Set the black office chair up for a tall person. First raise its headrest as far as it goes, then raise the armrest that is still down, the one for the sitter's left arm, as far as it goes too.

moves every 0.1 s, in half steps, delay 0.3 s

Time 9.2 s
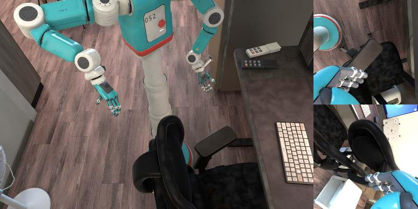C553 R443661368470590469590516459063t510492581i514569582m503570583r492570581l481568568e394605409 L539730442560521423513402484062t510505582i514434583m503433583r492433580l481434569e536656476

hold
R501500502 L499500503
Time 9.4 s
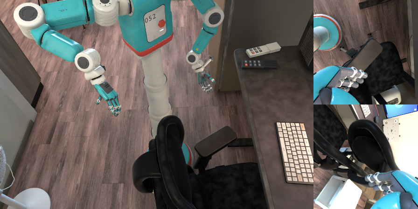C553 R442661368470590468590516459063t510492581i514569582m503570583r492570581l481568568e394605409 L539730442560521423513402484062t510505582i514434583m503433583r492433580l481434569e536656476

hold
hold
R500498504
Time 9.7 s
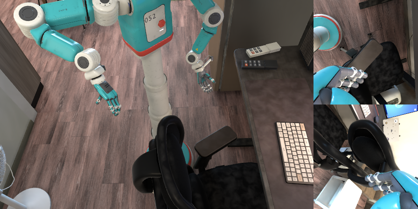C553 R442661368470590468590516459063t510492581i514569582m503570583r492570581l481568568e394605409 L539730442560521423513402484062t510505582i514434583m503433583r492433580l481434569e536657476

R500500504
R500506504e503498497 L501506502e500508504
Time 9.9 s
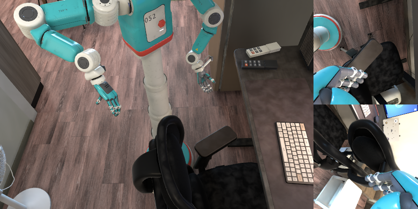C553 R442661368470590469590516459063t510492581i514569582m503570583r492570581l481568568e394605409 L539730442560521423513402484062t510505582i514434583m503433583r492433580l481434569e536657476

R501514502e506502493 L501516502e497518510
R501522502e506510493 L501524504e498526512
R501530504e505520496 L501530504e500532511
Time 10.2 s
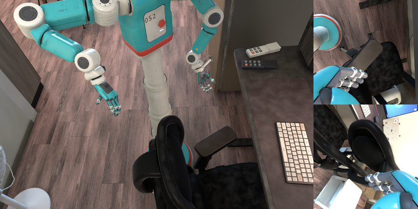C553 R442661368470590468590516459063t510492581i514569582m503570583r492570581l481568568e394604409 L539730442560521423513402484062t510505582i514434583m503433583r492433580l481434569e536657476

R500538504e503528497 L499538503e498540512
R500544504e505534496 L499544503e495546509
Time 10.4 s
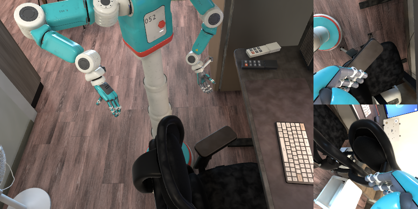C553 R442663368470590469590516459063t510492581i514569582m503570583r492570581l481568568e395605408 L539732442560521423513402484062t510505582i514434583m503433583r492433580l481434569e536660477

R500550504e505538491 L499552503e490550506
R501552504e505540491 L501552502e489550504
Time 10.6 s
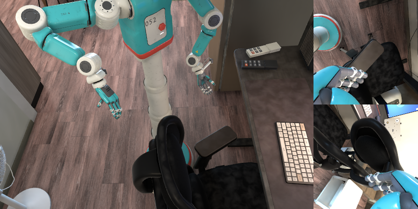C553 R442667368470590469590516459063t510492581i514569582m503570583r492570581l481568568e395608408 L539736442560521423513402484062t510505582i514434583m503433583r492433580l481434569e535664478

R501546502e504540494 L499546503e495546504
R501544502e503540497 L499544503e497546503
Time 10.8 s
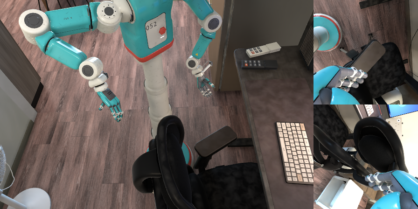C553 R442672368470590468590516459063t510492581i514569582m503570583r492570581l481568568e396612407 L539740443560521423513402484062t510505582i514434583m503433583r492433580l481434569e534669479

R500544504e503540497 L501544502e497546503
R500540504e502536499 L501542502e500544504
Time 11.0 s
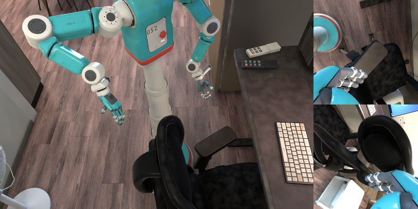C553 R442678368470590469590516459063t510492581i514569582m503570583r492570581l481568568e396616406 L539746442560521423513402484062t510505582i514434583m503433583r492433580l481434569e534674480

R500538504e502538499 L501542504e500544504
R501542504e503540497 L500544504e499544503
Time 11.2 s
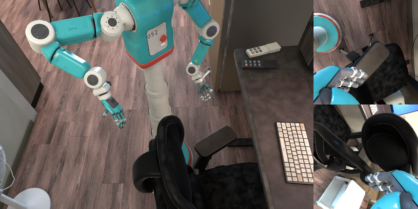C553 R442682368470590469590516459063t510492581i514569582m503570583r492570581l481568568e396620406 L539751442560521423513402484062t510505582i514434583m503433583r492433580l481434569e533679480

R501542504e503540497 L499542503e500544504
R499544503e503540497 L501544502e500544504
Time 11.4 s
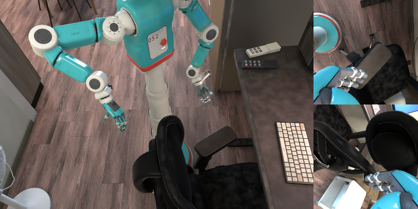C553 R442687368470590468590516459063t510492581i514569582m503570583r492570581l481568568e397624406 L539755442560521423513402484062t510505582i514434583m503433583r492433580l481434569e533683480

R499542503e502538499 L501542502e500544504
R499544503e503540497 L499544503e497544503
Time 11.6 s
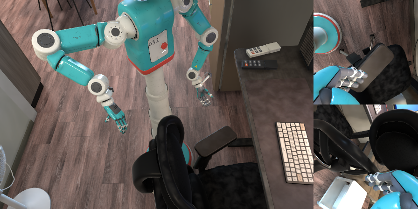C553 R443691368470590469590516459063t510492581i514569582m503570583r492570581l481568568e397628406 L539760443560521423513402484062t510505582i514434583m503433583r492433580l481434569e533688481

R501542504e503540497 L499542503e499544503
R501540504e504540499 L501542502e501544504
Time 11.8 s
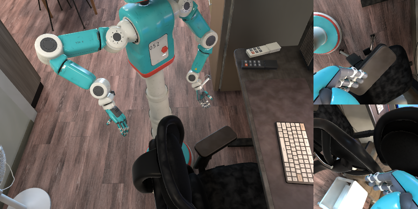C553 R442696368470590468590516459063t510492581i514569582m503570583r492570581l481568568e397632406 L539764443560521423513402484062t510505582i514434583m503433583r492433580l481434569e533693481

R501542504e504540499 L501544502e500546504
R499546503e503542497 L501546502e497546503
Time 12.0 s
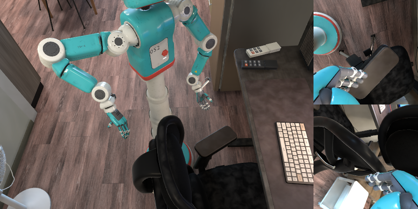C553 R442700368470590469590516459063t510492581i514569582m503570583r492570581l481568568e397636405 L539769443560521423513402484062t510505582i514434583m503433583r492433580l481434569e533697482

R499544503e503540497 L500544504e499544503
R499542503e503540497 L499544503e499544503
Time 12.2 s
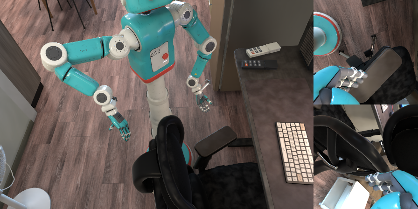C553 R442705368470590468590516459063t510492581i514569582m503570583r492570581l481568568e398640405 L539773442560521423513402484062t510505582i514434583m503433583r492433580l481434569e533702482

R501544504e503542497 L501544502e499546503
R501544504e503542497 L501544502e499546503
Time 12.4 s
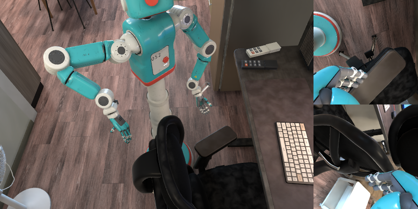C553 R442710368470590468590516459063t510492581i514569582m503570583r492570581l481568568e398645405 L539778442560521423513402484062t510505582i514434583m503433583r492433580l481434569e532707482

R499542503e504540499 L501544502e499544503
R499542503e502538499 L499542503e499544503
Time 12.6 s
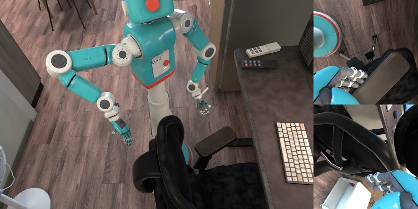C553 R442714368470590469590516459063t510492581i514569582m503570583r492570581l481568568e398649405 L539783443560521423513402484062t510505582i514434583m503433583r492433580l481434569e532711483

R499540503e504538499 L499540503e500542504
R501540504e503538497 L501542502e500544504
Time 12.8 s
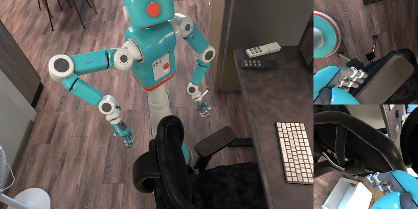C553 R443719368470590469590516459063t510492581i514569582m503570583r492570581l481568568e399653405 L539787443560521423513402484062t510505582i514434583m503433583r492433580l481434569e532716483

R501540504e504538499 L501542502e500544504
R499542503e504540499 L501542502e500544504
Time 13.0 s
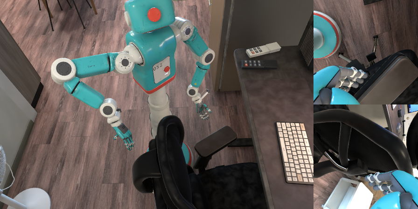C553 R442723368470590469590516459063t510492581i514569582m503570583r492570581l481568568e399657404 L539792443560521423513402484062t510505582i514434583m503433583r492433580l481434569e532721483

R499542503e503540497 L499542503e499544503
R499542503e505538496 L499544503e497544503
